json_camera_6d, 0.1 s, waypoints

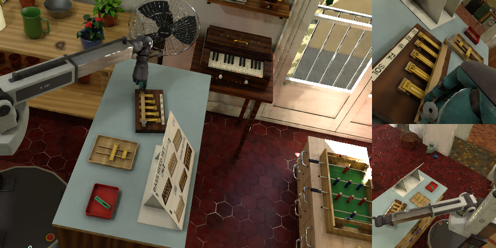R -226 -197 2130, -14 64 75, -1 76 -65, 22, tips 14 28 122, 25 65 123, 6 65 123, -7 29 64, -17 31 56. Base. Camera 1584, 14 -64 -75
{"arm": {"position": [-0.226, -0.197, 2.130], "rotation": [0.990, 0.097, 0.105, -0.006, 0.760, -0.649], "gripper": 0.022, "thumb": [0.014, 0.028, 0.122], "index": [0.025, 0.065, 0.123], "middle": [0.006, 0.065, 0.123], "ring": [-0.007, 0.029, 0.064], "little": [-0.017, 0.031, 0.056]}, "base": [0.000, 0.000, 0.000]}

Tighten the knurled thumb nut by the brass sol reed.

{"arm": {"position": [-0.227, -0.198, 2.130], "rotation": [0.806, -0.365, 0.466, 0.574, 0.675, -0.464], "gripper": 0.027, "thumb": [0.015, 0.024, 0.122], "index": [0.024, 0.068, 0.123], "middle": [0.006, 0.069, 0.123], "ring": [-0.007, 0.029, 0.063], "little": [-0.016, 0.031, 0.057]}, "base": [0.000, 0.000, 0.000]}
